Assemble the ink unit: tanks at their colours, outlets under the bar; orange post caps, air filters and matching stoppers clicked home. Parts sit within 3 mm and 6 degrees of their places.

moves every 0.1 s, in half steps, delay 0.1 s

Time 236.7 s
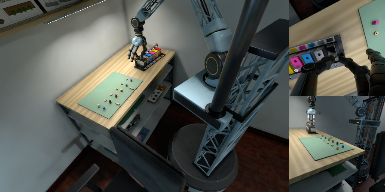C545 R476666547494600496414493449007t500483675i530596676m500514677r470595676e556526499

R532506548
R521510532
R513510519
R506506509
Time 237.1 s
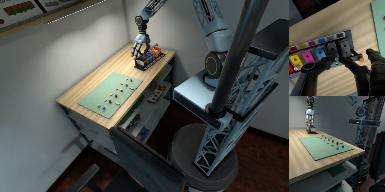C545 R482667557494600496414493449007t500483675i530596676m500514677r470595676e560529503

R501502504
hold
R500500500
hold
hold
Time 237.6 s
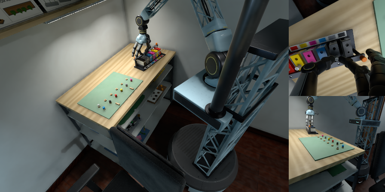C545 R483668558494600496414493449007t500483675i530596676m500514677r470595676e560530504

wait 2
R500502500
R500504500
R500504500
R500504500
R498504500
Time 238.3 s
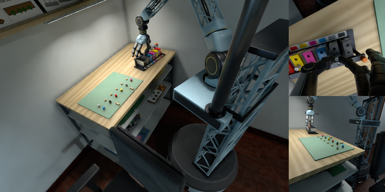C545 R483669558494600496414493449007t500483675i530596676m500514677r470595676e560530504

R498504502
R500504502
R500506500
R500504500
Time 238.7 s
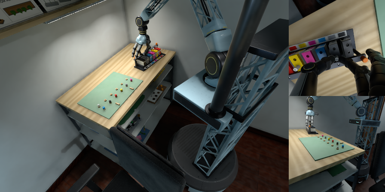C545 R482669558495600496414493449007t500483675i530596676m500514677r470595676e559531505

hold
Ri500498501m500484494
hold
Rt500508497i500499500m500488495
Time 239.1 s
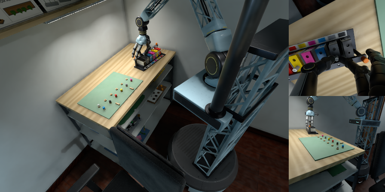C545 R482670558495600496414493449007t500483675i530596676m500514677r470595676e559531505

Rt500503499i500501500m500496498
R500502500t500499500m500500499
Rm500500499
Rt500499500m500500499
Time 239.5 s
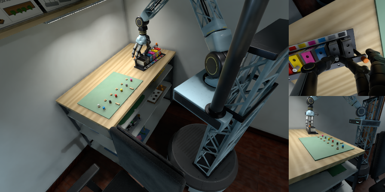C545 R482670558494600496414493449009t500483675i530596676m500515678r470595676e559531505

Rt500499500m500501500
Rt500497500m500503500
Rt500493500i500509495m500507500r500510495
Ri500516491r500519489
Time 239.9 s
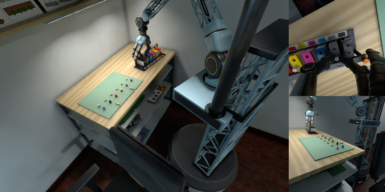C545 R482670558495600496414493449012t500481675i530596676m500516677r470595676e559531505

Rt500496500i500517490r500520488
R500494500498498500500i500516489r500519487
R500482498498494500500i500513490r500513491
R492474486500490500500i500511491r500508494
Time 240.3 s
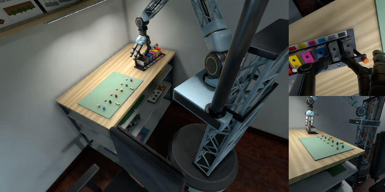C545 R482670558495600496415493448024t500475675i530613666m500523677r470615664e559531505

R475474461502490500500r500504496
R457484433500492498500m500500501
R444498415r500504496
R440508406500498500500i500501499r500505496
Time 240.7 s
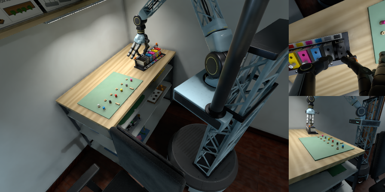C545 R478665551495600496418493443024t500475675i530623658m500523678r470620661e558527501

R438512404
R440510404r500504496
R440510404
R440510404
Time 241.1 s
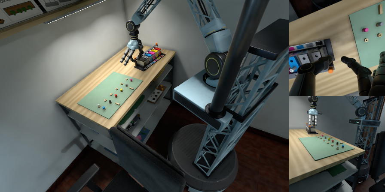C545 R465667531495600496419494442024t500475675i530624657m500523678r470624657e548525494

R438510404500498500500
R438510404
R438512402
R440512404
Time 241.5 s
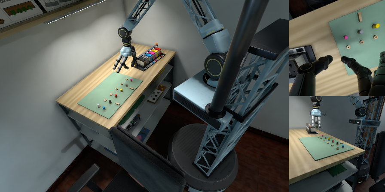C545 R452669511496600496419494442024t500475675i530624657m500523678r470625656e538524487

R440510404
R438510404500498502500
R438510404e453512469
R438510404
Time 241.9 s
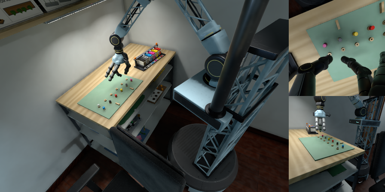C545 R439672490495600496419494441024t500475675i530624657m500523678r470625656e526525479

R440510404
R438510404
R438510404
R440510404500498500500
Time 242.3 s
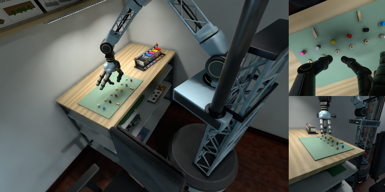C545 R426674470495600496420494441024t500475675i530624657m500523678r470625656e515528471

R440510404
R440512404
R438512406
R441510408
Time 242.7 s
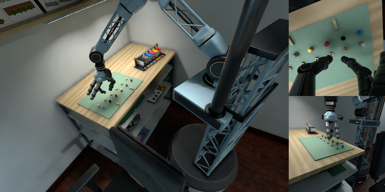C545 R413677450496600496420494440024t500475675i530624657m500523678r470625656e504533461

R449512420500498502500
R461514436
R473516457
R482514474
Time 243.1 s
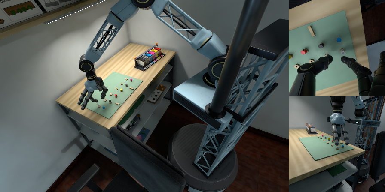C545 R402679433496600496420494440024t500475675i530624657m500523678r470625656e495539452

R492512486
R497506495
R498502498
hold
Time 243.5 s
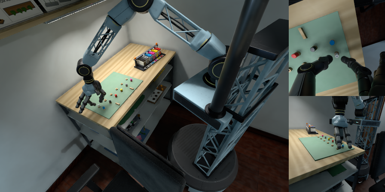C545 R400682429495600496420494440024t500475675i530624657m500523678r470625656e492541449

hold
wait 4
R502508500
R502518500t500501501m500497500
R500524500t500504501m500494500
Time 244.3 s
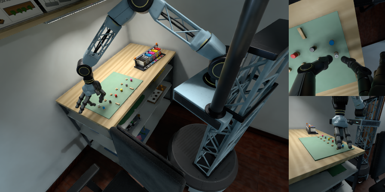C545 R400683429495600496420494440024t500475675i530624657m500523678r470625656e492541449

R500522500t500504500
R500514498t500506500m500494500
Rt500506500m500494500
Rm500494500
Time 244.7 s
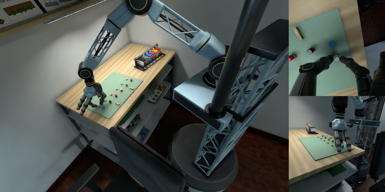C545 R400687429495600496420494440015t500479676i530624657m500517678r470625656e490544449

Rt500505500m500494500
R502496500t500504498i500499501m500493497r500498502
R502488500t500508496i500493506m500486493r500494505
R502474502t500511494m500481490r500493506
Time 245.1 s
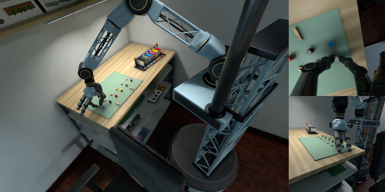C545 R400687429495600496420494440009t500482677i530624657m500515680r470625657e490544449

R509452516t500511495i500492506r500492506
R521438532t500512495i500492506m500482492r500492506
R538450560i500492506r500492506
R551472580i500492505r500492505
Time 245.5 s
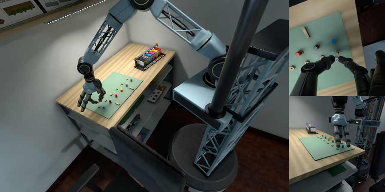C545 R401678432495600496421493440007t500483675i530616664m500513678r470616664e495538451

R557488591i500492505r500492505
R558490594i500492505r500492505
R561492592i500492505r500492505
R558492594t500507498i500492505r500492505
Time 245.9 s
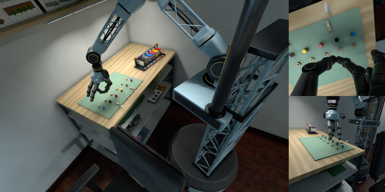C545 R413674449495600496420493440000t500487674i530606670m500506675r470607670e505531460

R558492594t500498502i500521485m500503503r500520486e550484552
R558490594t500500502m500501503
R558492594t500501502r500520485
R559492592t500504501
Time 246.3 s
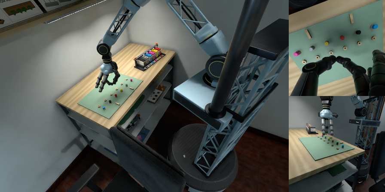C545 R425672469495600496421493440000t500486675i530617663m500508677r470617663e516527470

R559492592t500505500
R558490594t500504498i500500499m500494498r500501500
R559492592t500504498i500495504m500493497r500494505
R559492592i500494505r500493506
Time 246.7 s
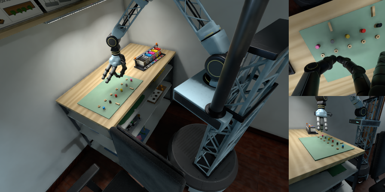C545 R437670489495600496421493440000t500488676i530624657m500508678r470625657e527524479

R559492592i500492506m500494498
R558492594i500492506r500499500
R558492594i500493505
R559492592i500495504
